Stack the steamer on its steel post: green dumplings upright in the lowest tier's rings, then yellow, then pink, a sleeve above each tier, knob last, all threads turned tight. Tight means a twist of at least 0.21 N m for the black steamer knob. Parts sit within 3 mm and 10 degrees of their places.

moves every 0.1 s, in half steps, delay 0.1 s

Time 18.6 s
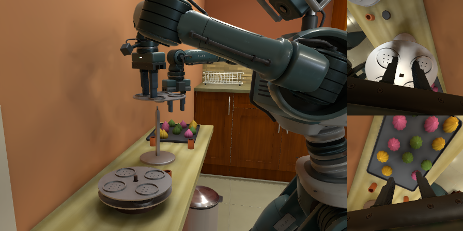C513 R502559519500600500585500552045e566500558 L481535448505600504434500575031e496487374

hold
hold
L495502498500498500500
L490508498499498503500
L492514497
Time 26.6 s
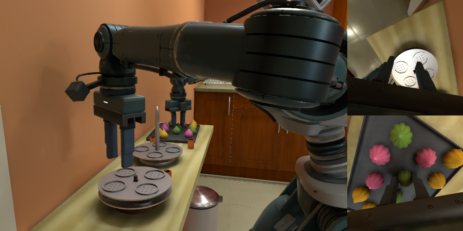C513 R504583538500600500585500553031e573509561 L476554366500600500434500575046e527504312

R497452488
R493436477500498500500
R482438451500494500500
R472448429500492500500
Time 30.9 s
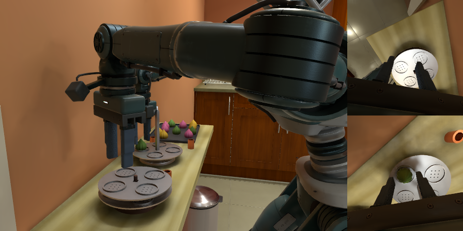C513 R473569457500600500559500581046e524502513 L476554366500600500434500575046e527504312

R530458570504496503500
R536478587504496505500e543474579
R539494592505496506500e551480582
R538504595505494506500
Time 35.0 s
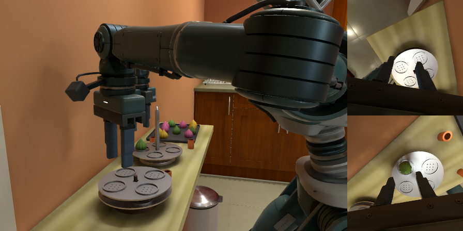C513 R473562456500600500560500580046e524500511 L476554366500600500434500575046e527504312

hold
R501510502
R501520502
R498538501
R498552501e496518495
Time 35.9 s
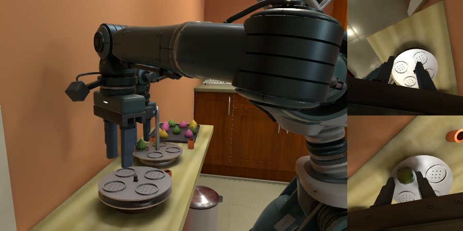C513 R473576456500600500560500580046e523507510 L476554366500600500434500575046e527504312

hold
hold
R500500500500500500488
hold
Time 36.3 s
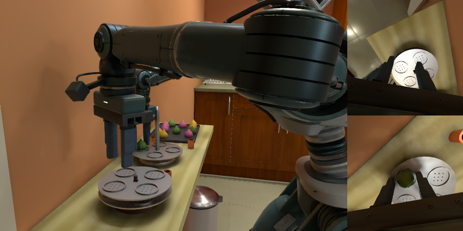C513 R473577456500600500560500580046e523507510 L476554366500600500434500575046e527504312

hold
hold
R500500500500500500495
hold
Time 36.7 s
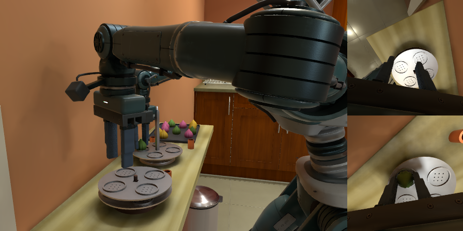C513 R473577456500600500560500580035e523507510 L476554366500600500434500575046e527504312

hold
hold
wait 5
R500496500
R500492500
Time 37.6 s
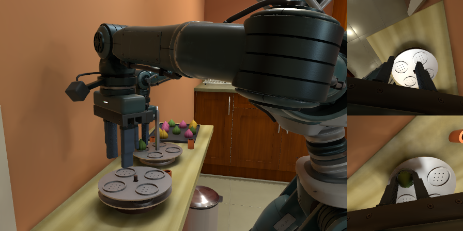C513 R473577456500600500560500580031e523507510 L476554366500600500434500575046e527504312

R502494499
R504498500
R504504500
R502508499500500500515
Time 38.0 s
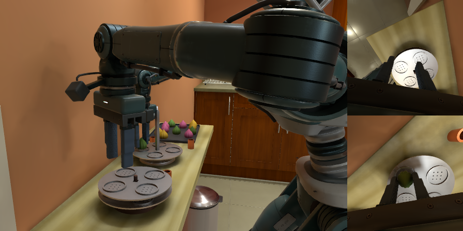C513 R473576456500600500560500580031e523507511 L476554366500600500434500575046e527504312

hold
hold
hold
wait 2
R500488500
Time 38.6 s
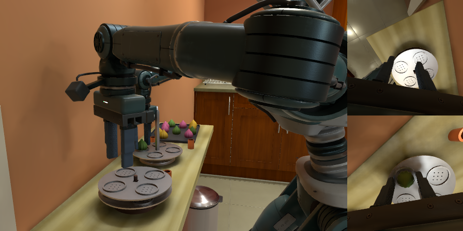C513 R473577456500600500560500580046e523507511 L476554366500600500434500575046e527504312

R500474500
R503452505
R507436514
R517440543501498502500
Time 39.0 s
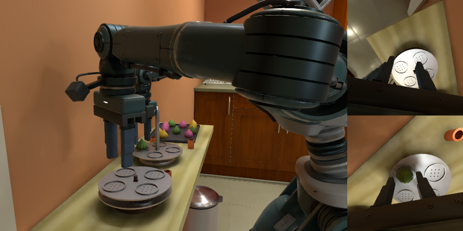C513 R474569457500600500560500580046e524502513 L476554366500600500434500575046e527504312

R528456571502496504500
R536478587505494506500
R539494592505494506500
R537504593505494506500
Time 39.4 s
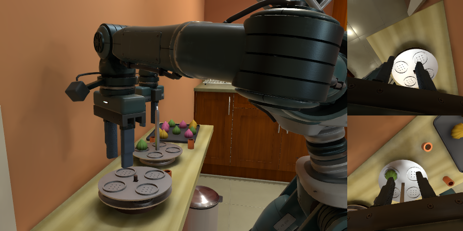C513 R480561472496600502557501582046e534498530 L476554366500600500434500575046e527504312

R537508593506492508500e558496572
R539510592506492508500e566494570
R538508595505492506500
R537508593505492506500
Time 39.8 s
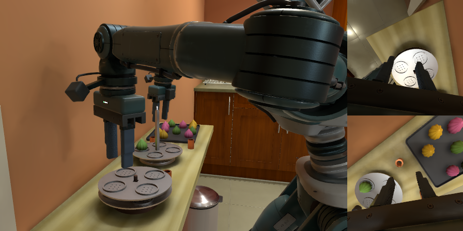C513 R489562493489599506552501585046e548497546 L476554366500600500434500575046e527504312

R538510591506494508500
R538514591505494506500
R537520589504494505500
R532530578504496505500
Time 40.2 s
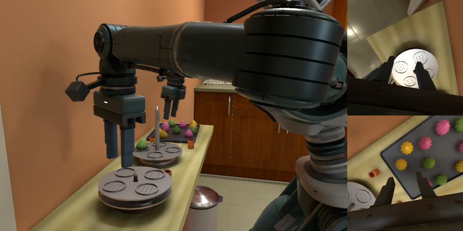C513 R496565511484598508548501588046e561500555 L476554366500600500434500575046e527504312

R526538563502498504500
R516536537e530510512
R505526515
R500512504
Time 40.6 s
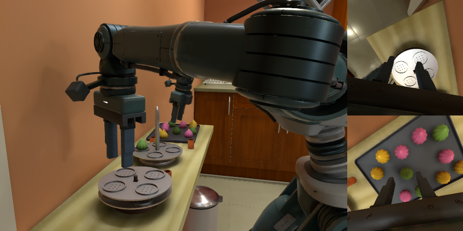C513 R502572525481598509546501589046e574504561 L476554366500600500434500575046e527504312

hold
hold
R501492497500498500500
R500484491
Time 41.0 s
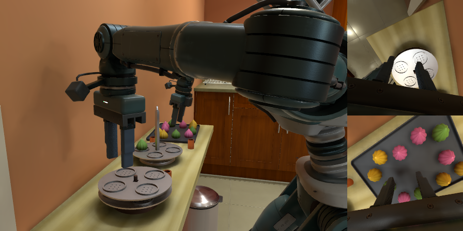C513 R502573525481598509546501589046e574504561 L476554366500600500434500575046e527504312

R498480472500498500500
R497486453500496500500
R499498443502496499500
R500512445502496499500
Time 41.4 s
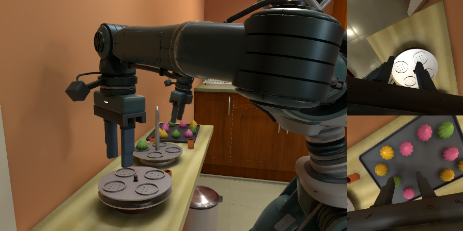C513 R502570519481598509544501590046e571503560 L476554366500600500434500575046e527504312

R498518463
R498518483498498501500
hold
R502504499
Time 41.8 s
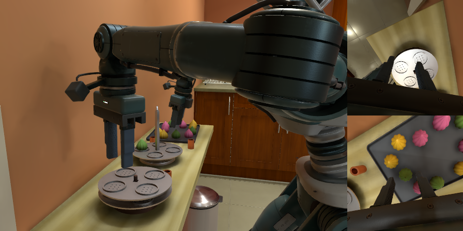C513 R501573511481598508542500591046e565503558 L476554366500600500434500575046e527504312

hold
hold
R500510500
R502522499
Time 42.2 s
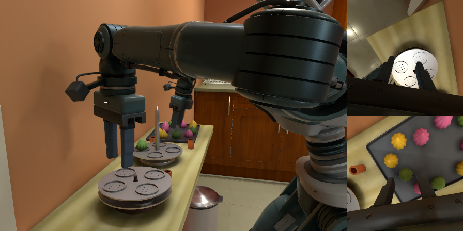C513 R502574511481598508542500591046e565504558 L476554366500600500434500575046e527504312

R502536499
R500542500
R498530501
R500516500
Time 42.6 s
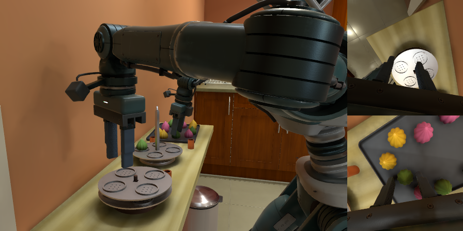C513 R502582511481598508542501591046e564507557 L476554366500600500434500575046e527504312

R500506500
hold
hold
R500500500500500500488
hold
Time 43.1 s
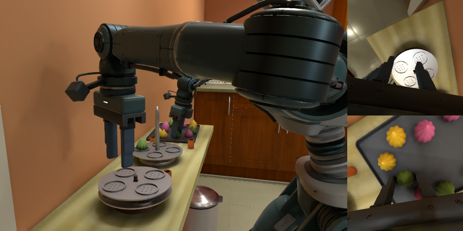C513 R502583511481598508542501591046e563507557 L476554366500600500434500575046e527504312

hold
hold
R500500500500500500495
hold
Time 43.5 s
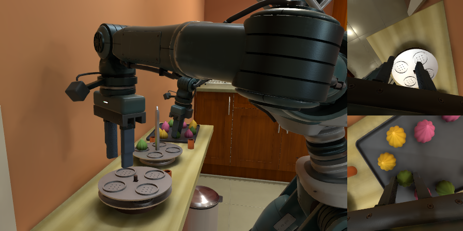C513 R502583511481598508542501591033e563507557 L476554366500600500434500575046e527504312

hold
hold
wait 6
R500490500
R501476497
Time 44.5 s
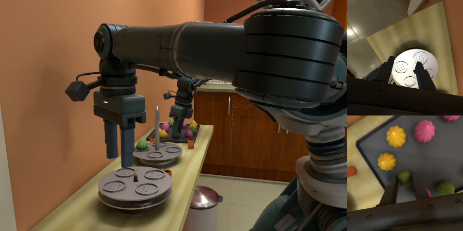C513 R502583511481598508542501591031e563507557 L476554366500600500434500575046e527504312

R499458485
R498446468
R497448439
R495456418500502500500
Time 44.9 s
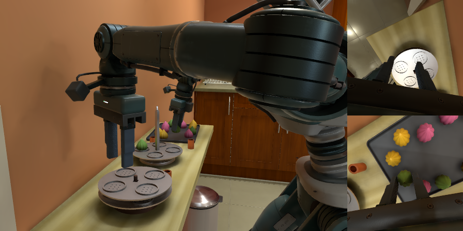C513 R501573506481598508542501591031e560503555 L476554366500600500434500575046e527504312

R494468407
R495476404500502500500e434474448
R494478402
R494480405500502500500
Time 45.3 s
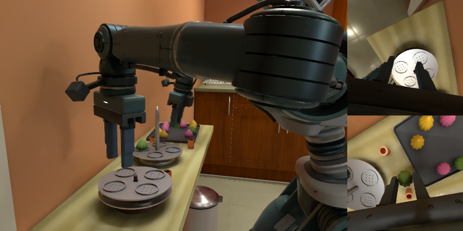C513 R501567488481598509543500590031e549499547 L476554366500600500434500575046e527504312

R494482405
R495482404498502501500
R496488411
R497494426
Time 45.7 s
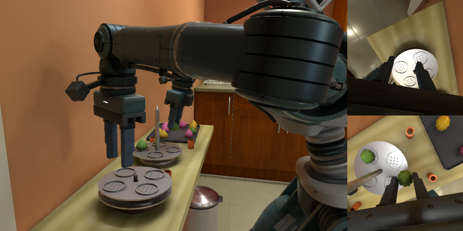C513 R499562464481598509545501589031e532496527 L476554366500600500434500575046e527505312

R498502450
R498506472
R498506487500500500500
hold
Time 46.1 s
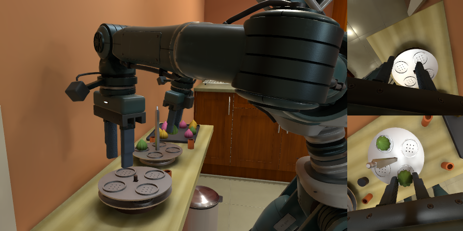C513 R499562454481598509545501589031e529496521 L476554366500600500434500575046e527505312

hold
hold
hold
R503506501
R505518502
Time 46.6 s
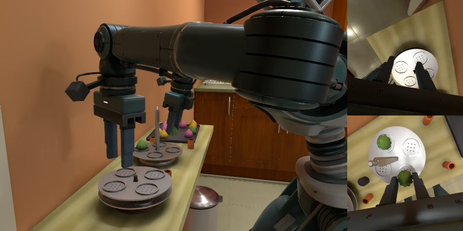C513 R499563454481598509545500589031e529496521 L476554366500600500434500575046e527505312

R505536502
R503548501
R500548500
R500540500
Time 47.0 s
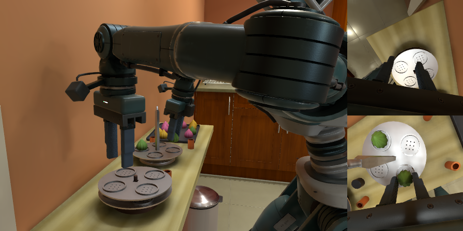C513 R500571454481598509545501589031e527501520 L476554366500600500434500575046e527505312

R500526500
R500514500500500500515e498500496
hold
hold
